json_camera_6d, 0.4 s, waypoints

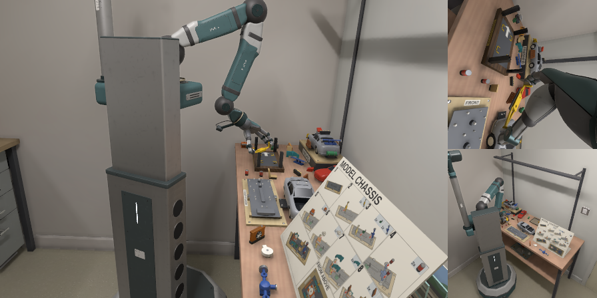R 154 -5 1259, 42 90 -10, 66 -23 72, 96, tips 17 -22 117, 22 114 119, 4 114 122. Base. Camera 539, 3 -95 -32
{"arm": {"position": [0.154, -0.005, 1.259], "rotation": [-0.622, 0.373, 0.688, 0.658, -0.227, 0.718], "gripper": 0.096, "thumb": [0.017, -0.022, 0.117], "index": [0.022, 0.114, 0.119], "middle": [0.004, 0.114, 0.122]}, "base": [0.000, 0.000, 0.000]}

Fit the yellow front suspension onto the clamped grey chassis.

{"arm": {"position": [0.154, -0.005, 1.259], "rotation": [-0.622, 0.374, 0.688, 0.659, -0.225, 0.718], "gripper": 0.096, "thumb": [0.014, -0.017, 0.118], "index": [0.021, 0.097, 0.124], "middle": [0.005, 0.100, 0.124]}, "base": [0.015, 0.000, 0.021]}
